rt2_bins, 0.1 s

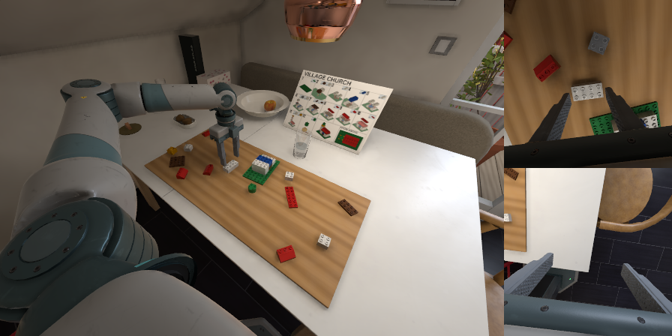R 420 -310 331, 0 0 -100, 0 -100 0, 128. L 532 497 64, -1 0 -100, 100 -2 -1, 65. Base. Head 38 43. Camera 119 52 575, 57 45 -69, 62 -78 0

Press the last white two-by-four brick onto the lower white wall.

0 128 128 128 128 128 128 0 128 128 128 128 128 128 126 128 128 128 128 128
